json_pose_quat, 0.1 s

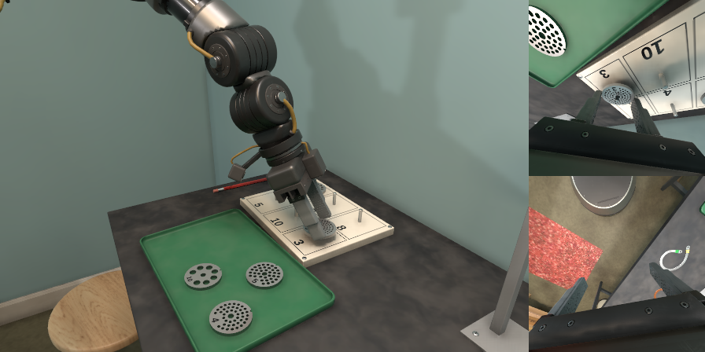R 487 3 219, 0 0 -100, 0 100 0, 110. L 498 566 43, 46 0 -89, 0 100 0, 53. Camera 569 62 356, -28 86 -42, 95 30 -3
{"right": {"position": [0.487, 0.003, 0.219], "rotation": [0.000, 0.000, -1.000, 0.000], "gripper": 0.110}, "left": {"position": [0.498, 0.566, 0.043], "rotation": [0.234, 0.000, 0.972, 0.002], "gripper": 0.053}}

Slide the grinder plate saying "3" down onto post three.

{"left": {"position": [0.498, 0.565, 0.034], "rotation": [0.235, 0.000, 0.972, 0.002], "gripper": 0.043}}
